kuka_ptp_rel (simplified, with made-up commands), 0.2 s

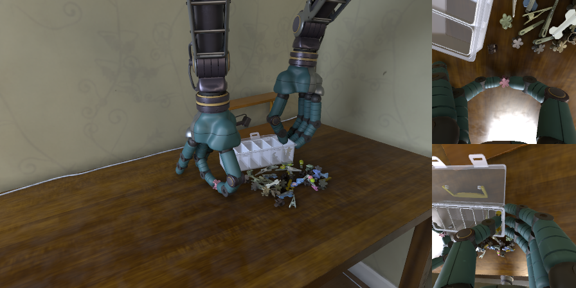R joints -10 74 -38 57 30 55 83, 886 -210 72, 3 14 -99, -22 -96 -14, 4, tips 0 -20 232, 37 13 235, 0 13 235, -37 13 235. L joints 1 73 5 66 -36 46 34, 837 100 5, 2 0 -100, -99 -12 -2, 18, tips 0 26 208, 37 -151 218, 0 -20 211, -37 -151 218. Torso joints 144. Camera 224 411 425, 82 -42 -38, -48 -88 -5

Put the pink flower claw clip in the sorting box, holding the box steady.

R: PTP_REL {A1 0.06, A2 0.05, A3 0.01, A4 -0.05, A5 0.00, A6 -0.01, A7 -0.02}
R: GRIP(0.2)
L: PTP_REL {A1 -0.04, A2 -0.08, A3 0.03, A4 -0.02, A5 0.03, A6 0.12, A7 -0.02}
L: GRIP(2.6)
L: SET_index({index_x 0.0, index_y -1.4, index_z -0.7})
L: SET_middle({middle_x 0.0, middle_y 1.1, middle_z 0.0})
